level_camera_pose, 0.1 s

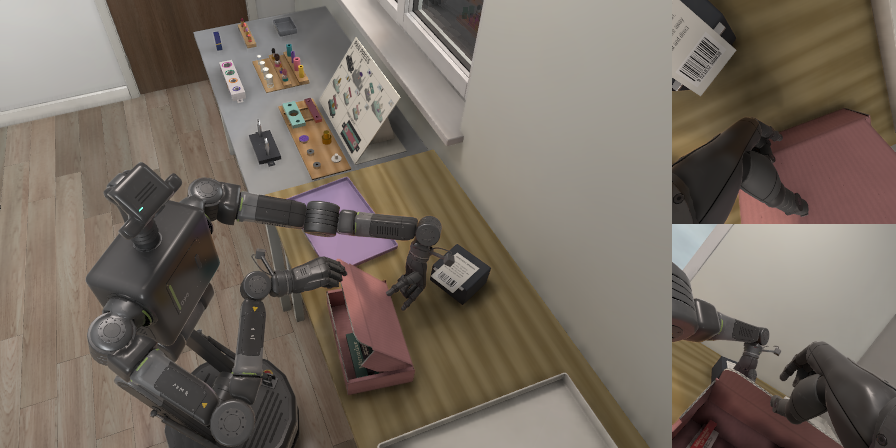R -24 1118 772, 64 74 20, 71 -67 22, 13, tips 15 27 124, 15 67 126, 6 43 74, -10 40 66, -22 39 60. L 147 1290 810, -70 42 -57, -45 -89 -9, 65, tips 15 8 124, 15 -99 126, 7 -44 74, -10 -40 66, -22 -39 59. Base. Camera 2304, -2 76 65, 100 2 0
R494780443564574520571433522013t500500500i500500500m500500500r500500500l500500500 L537823453430542443455411491065t500500500i500500500m500500500r500500500l500500500 B500500500

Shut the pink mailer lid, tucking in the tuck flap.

R494781443564574520571433522012t500501500i500497500 L537823452430542443455411491065i500498500
